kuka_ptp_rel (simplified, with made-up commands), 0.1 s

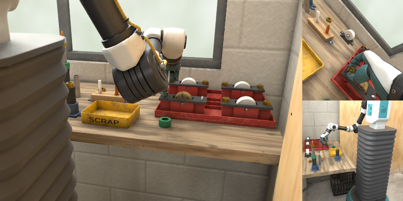R joints 3 27 101 31 -66 -7, 460 -351 83, 0 -1 -100, 98 19 -1, 18, tips 17 30 124, 24 62 125, 6 64 125, -10 41 57, -22 41 51. Torso joints 447. Base. Camera -542 -436 406, 93 12 -34, 13 -99 1

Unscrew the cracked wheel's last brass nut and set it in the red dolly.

PTP_REL {A1 2.90, A2 1.51, A3 -3.73, A4 8.52, A5 -3.62, A6 -12.50}
GRIP(3.6)
